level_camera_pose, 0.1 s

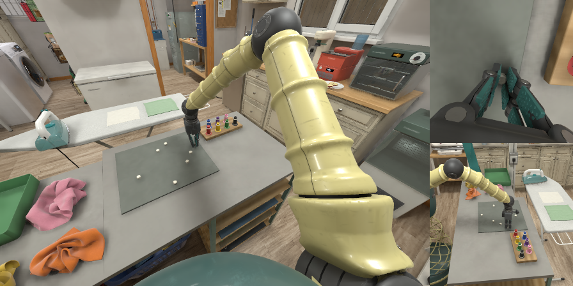R -123 595 705, 0 100 1, 95 0 32, 13. Base. Camera 626, 0 65 76, 100 0 0
R469649426500600501595500532013 B500500500

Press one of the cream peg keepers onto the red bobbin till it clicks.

R469649426500600501595500532000
